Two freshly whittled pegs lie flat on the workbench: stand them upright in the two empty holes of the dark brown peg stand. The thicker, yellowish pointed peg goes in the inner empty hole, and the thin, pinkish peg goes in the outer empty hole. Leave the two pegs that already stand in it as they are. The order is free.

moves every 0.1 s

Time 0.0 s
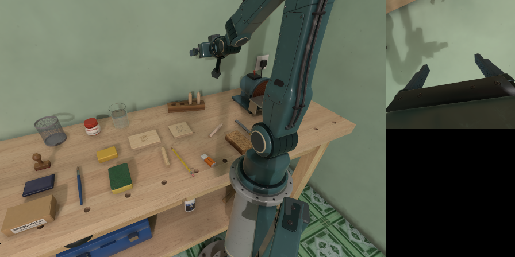C538 R512565457473536589404503471110

hold
R497504496496499501500
R493511491490498503491
R487518483482497505500
R482523476476496506487
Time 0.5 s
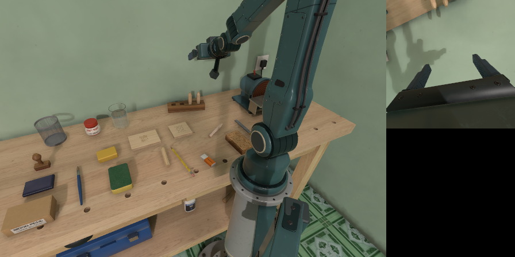C538 R509570452469549581405493468091

R476527469473495506500
R473530464471495505485
R472531461471495503500
R472531459471495501485
R471532457470495499500
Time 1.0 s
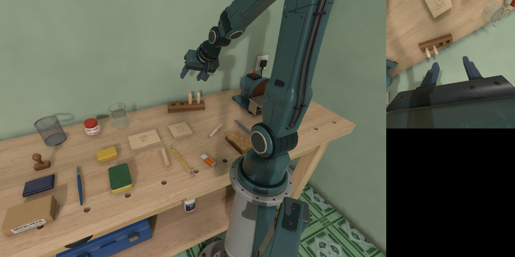C538 R495585434461579547409472470058

R471531458471495498487
R472531458472495496500
R472532457472495494492
R473532458473495492500
R474533459474495491500
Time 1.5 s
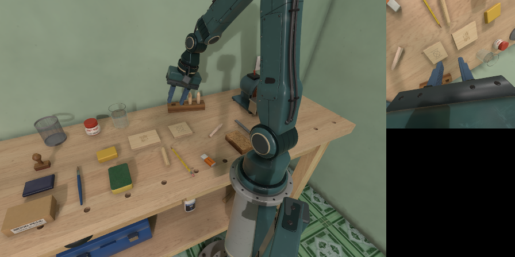C538 R482601413468595501408469477036

R477534461475495489500
R480534463475494487500
R482535465476493485500
R485536469477492483500
R489535475480491482500
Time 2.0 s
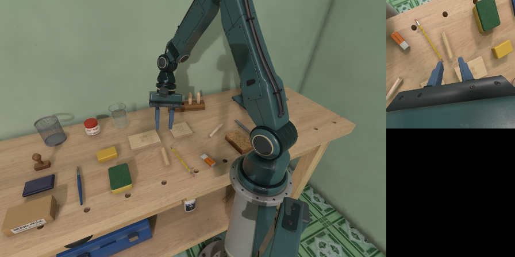C538 R473618395495592461404484476036

R494533482482491483500
R498528488486492485500
R500523493489494487500
R501515497493496491500
R501507499497498496500
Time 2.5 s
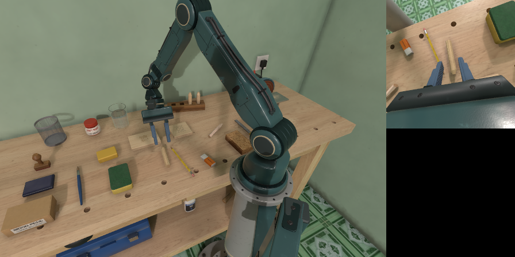C538 R472630391519581444405500468036

hold
hold
R500501501
R499510502500501500500
R499519503500502500500
R499523501
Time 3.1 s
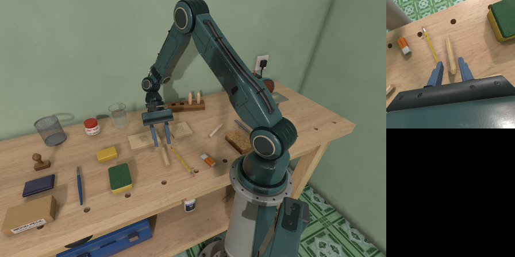C538 R472633391519581444405500468036

R501521499
R501517497
R501513497
R500507498
hold
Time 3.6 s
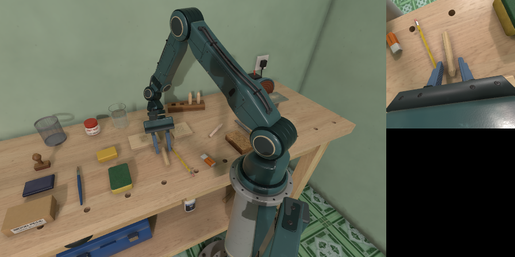C538 R472641390519581444405500469036

hold
R500500500500500500492
hold
hold
R500500500500500500492
hold
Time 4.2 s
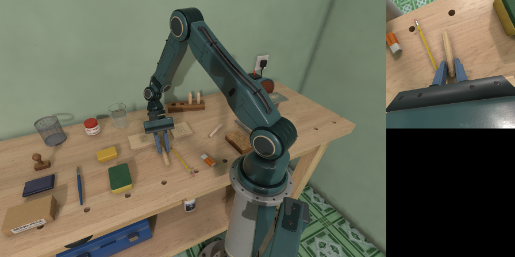C538 R472641390519581444405500469020

R500500500500500500492
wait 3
R500500500500500500493
hold
hold
R501486503501501501500
R503473508504502503500
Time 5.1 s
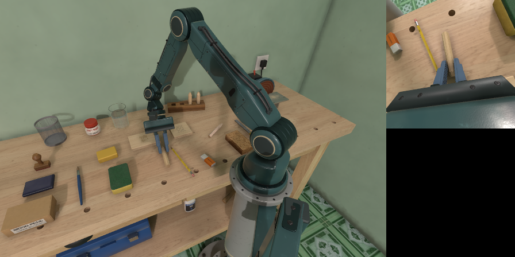C538 R472640391518581444405500469017

R505465516510506508500
R507466522515509511500
R509467530520510513500
R511468537523509513500
R514469543525508513500
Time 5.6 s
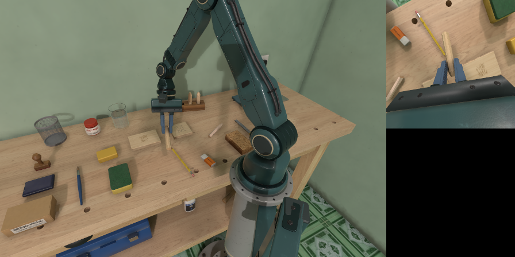C538 R476623403496594467403489481017

R514472546525507511500
R515475549526506509500
R515477551526504508500
R514480553527503507500
R513484555528503505500
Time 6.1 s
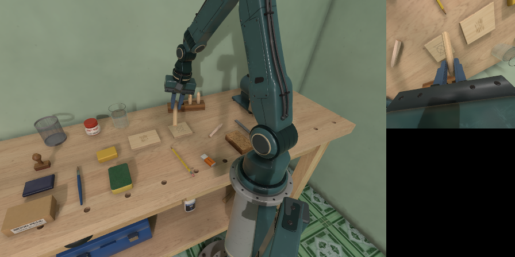C538 R483611427478597511404480482017

R512489557529502503500
R510493558529501502500
R507499557529500501500
R504504556530499499500
R500509552528499498500
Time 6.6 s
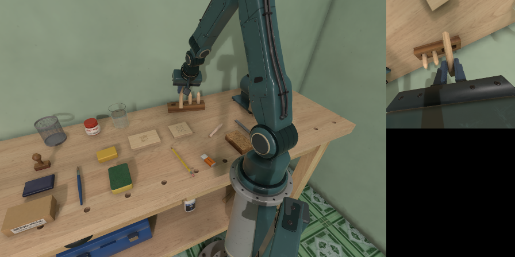C538 R487608455475579555404487475017

R497512545525499497500
R495514536520499497500
R494513526516499498500
R495509515509499499500
hold
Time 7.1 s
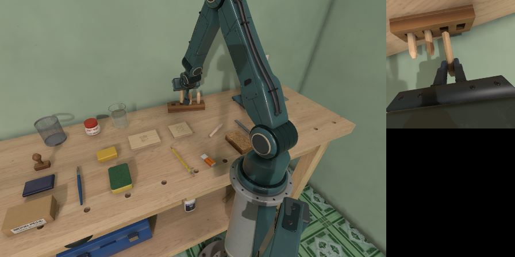C538 R486613472476559577404500471017

hold
R500501500500500500500
hold
hold
R500504500
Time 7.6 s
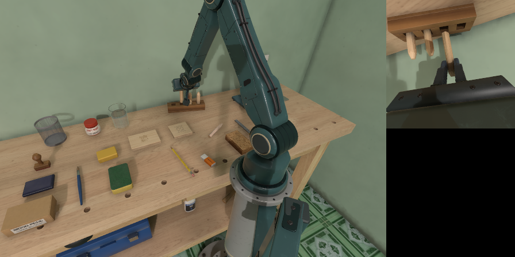C538 R485613472476559577404500471017

R500508501
R501510501
R501510501
R500512500
R500515500
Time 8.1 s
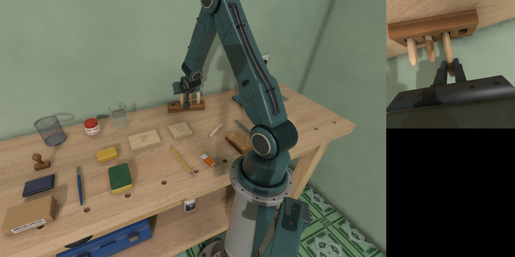C538 R486618472476559577404500471017

R500515500
R500512500
R500507500
hold
hold
R500502500500500500510
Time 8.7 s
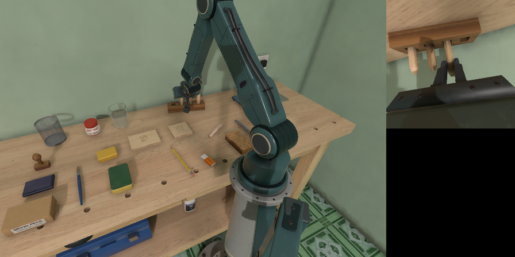C538 R486622472476559578404500471017

hold
hold
hold
hold
hold
R504491488
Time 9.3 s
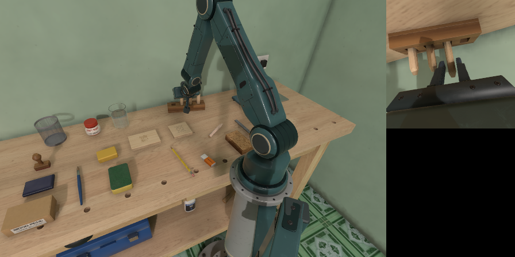C538 R486623472476559578404500471027

R508484477499499498500
R513485473497493488500
R519493475494487476503
R524499476491481469500
R527502475489476466508
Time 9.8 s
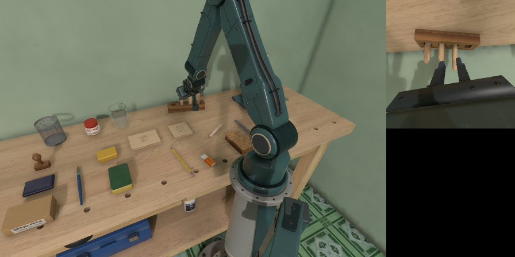C538 R493618461482569570413522456027

R530504475487473468500
R532505474486470470513
R534506474486468473500
R534508473485466476503
R533509473485465480500
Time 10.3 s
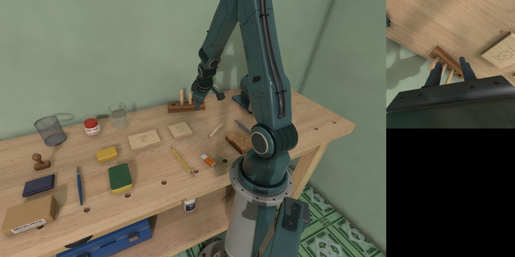C538 R509621448492589545464540416043

R533509473484463482500
R531509475484461486500
R529510477484459489500
R525511480484458492500
R521511482485458495500
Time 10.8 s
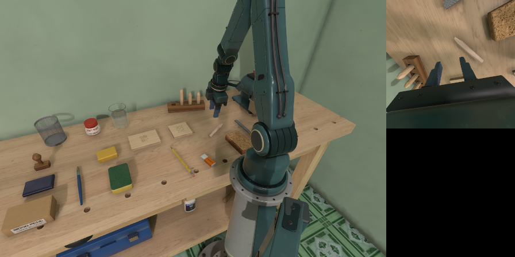C538 R524625436494599515533516407043

R516511485486460498500
R511510488487464501500
R507508492490470502500
R503506496493477503500
R501504498496486502500
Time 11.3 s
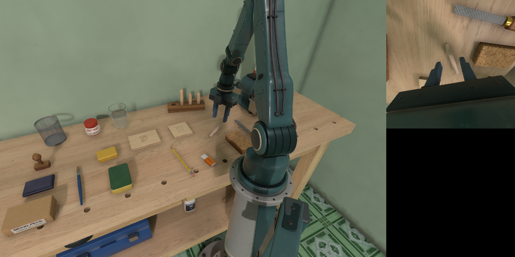C538 R529630431492599491579501439043

hold
hold
hold
R498510498
R496520497
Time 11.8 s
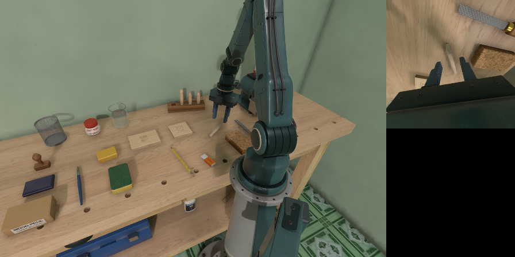C538 R529631430492599489582500443043

R496525497
R497522498
R498518499
R499513499
R500507500
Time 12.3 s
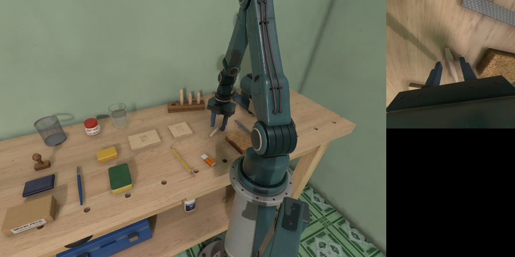C538 R528642429492599489582500443043

hold
hold
R500500500500500500492
hold
hold
R500500500500500500492
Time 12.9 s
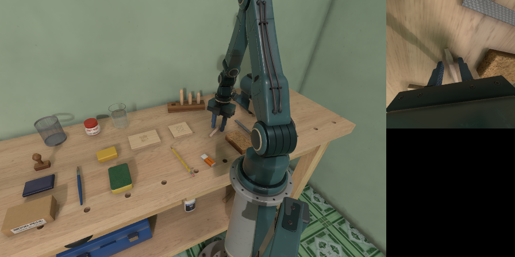C538 R528642429492599489582500443035

R500500500500500500492
R500500500500500500492
R500500500500500500492
R500500500500500500492
R500500500500500500492
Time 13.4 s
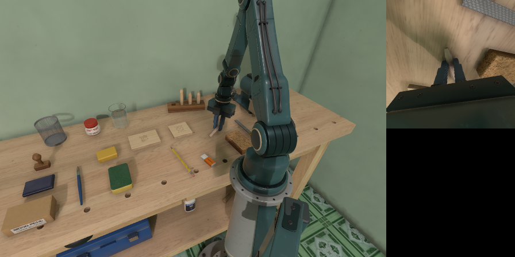C538 R528642429492599489582500443016

R500500500500500500493
hold
hold
R500500500500500500494
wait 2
R496486501501500498500
R492472503503501495500
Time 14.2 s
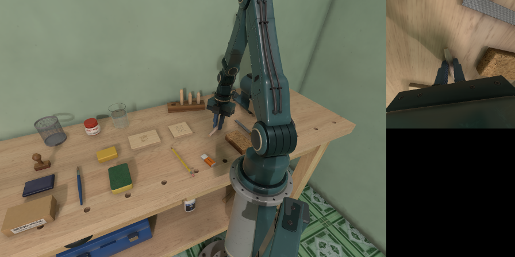C538 R527639429493599490582500443014

R486464507509501489500
R482465509514502483500
R475466512518501480500
R471467514521499480500
R466468517523497481500
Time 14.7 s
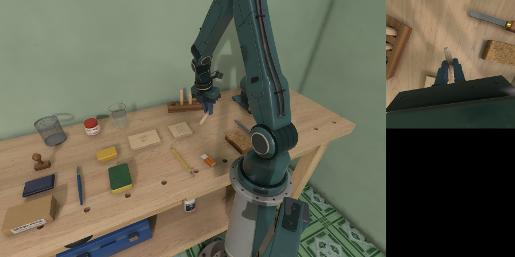C538 R516622435522596517580492441014

R463470518525495483500
R461473519526493485500
R460476520526491486500
R460479521526489488500
R461482522526487489500
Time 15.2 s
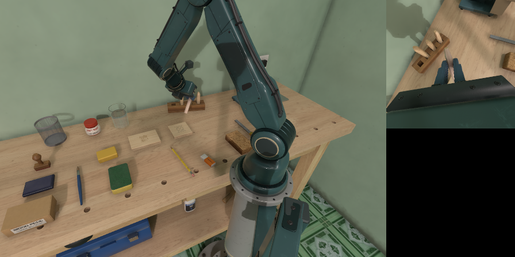C538 R496609444536572559587497450014

R463487522526485491500
R464491523526483492500
R468497523526481493500
R471501522525479494500
R478506520523480495500
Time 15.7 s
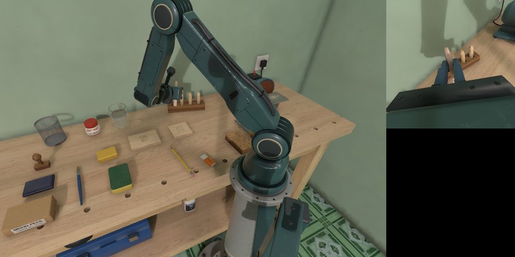C538 R480606455519534592598502479014

R483509518520481496500
R489511514516483497500
R494510510511486498500
R497507505506492499500
hold
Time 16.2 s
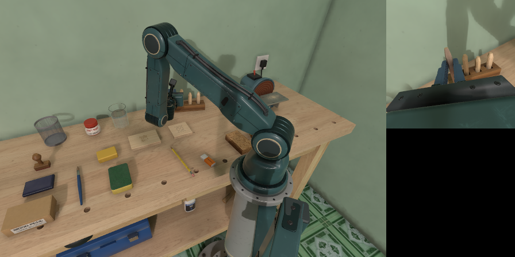C538 R475610461498514599600500502014

hold
hold
R500500507
R500500514
R500501519
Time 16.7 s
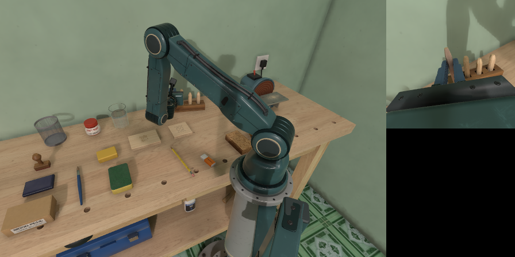C538 R475610464498514599600500502014

R500502519
R500503518
R500504515
R500507510
R500509506
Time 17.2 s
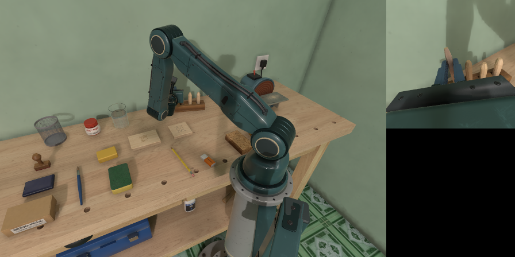C538 R475613471498514599600500502014

R500509502
R500507500
R500507500
R500508500
R500511500
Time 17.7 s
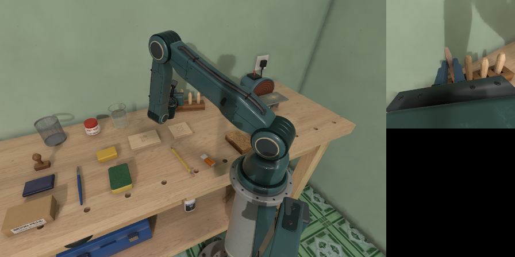C538 R475617472498514599600500502014

R500514499
R500515499
R500512500
R500508500
hold
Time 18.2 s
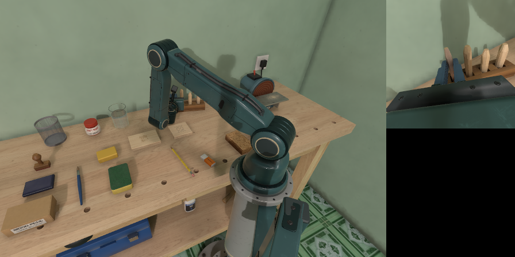C538 R475622472498514599600500502014

hold
hold
R500500500500500500510
hold
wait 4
R500499494
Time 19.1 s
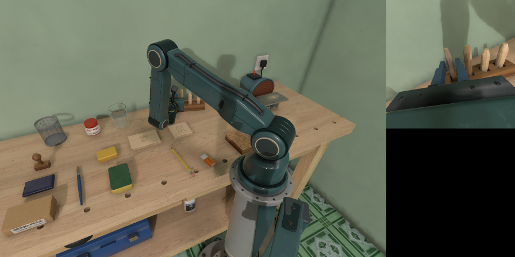C538 R475622472498514599600500502024

R500497483
R500495472498500500500
R501493465494500500500
R501491464488500500509
R501490467484500500500
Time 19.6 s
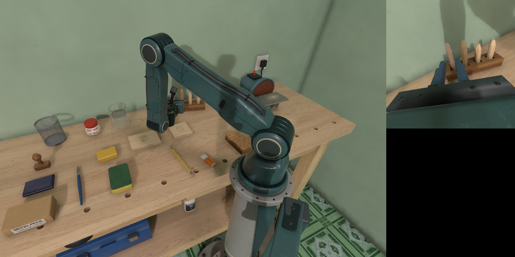C538 R475620458498522598600500502024

R500488472482500500533
R500485474482500499500
R500482478486500499512
R500481482491500500500
R500484488495500500500
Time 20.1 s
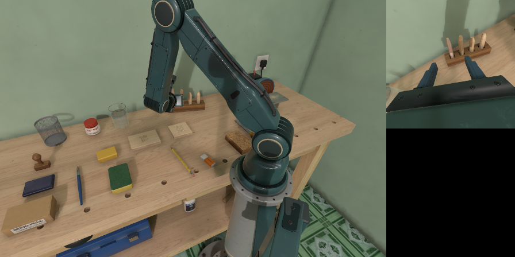C538 R476612446498545589600500502066

R499491494
R500497499499500500500
hold
hold
hold
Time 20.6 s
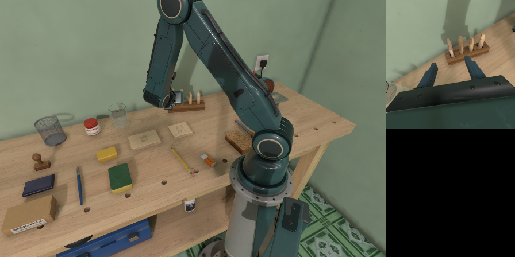C538 R476610445498547588600500502066

hold
hold
hold
hold
hold
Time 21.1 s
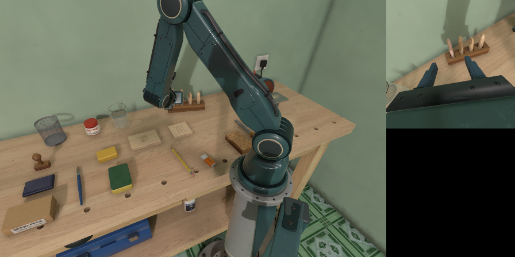C538 R476610445498547588600500502066

hold
hold
hold
hold
hold
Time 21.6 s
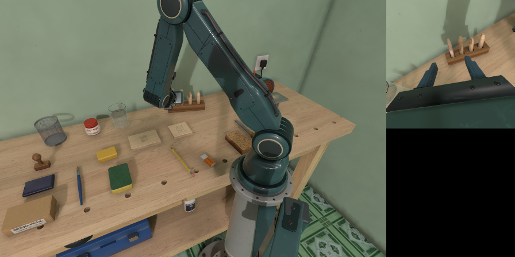C538 R476610445498547588600500502066

done
